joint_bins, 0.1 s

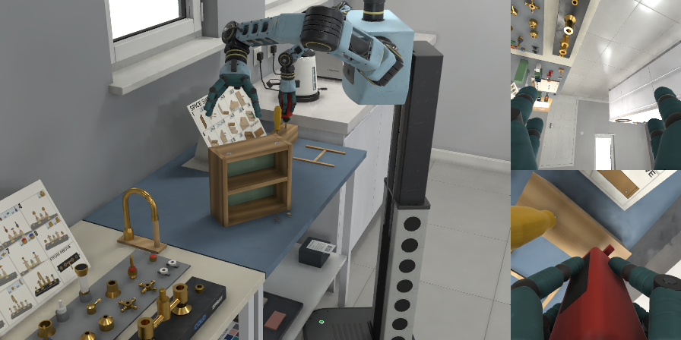R joints 91 98 -133 76 -78 49 -126, 257 -640 981, 0 0 -100, 18 -98 0, 22, tips 19 -18 130, 19 20 130, -19 17 131, -19 -16 130. L joints 130 39 -127 105 87 -108 46, 475 324 1326, 7 70 -71, -100 9 0, 112, tips 19 66 131, 19 -66 131, -19 -66 131, -19 65 132. Torso joints 930. Base. Camera 454 1830 1869, -2 -90 -43, -100 3 0

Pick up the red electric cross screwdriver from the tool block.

114 133 149 134 125 135 130 16 128 128 128 128 128 128 128 128 128 128 128 128 128 128 128 128 128 128 128 254 128 128 128 128 128 128 128 128 128 128 128 128 128 128 128 128
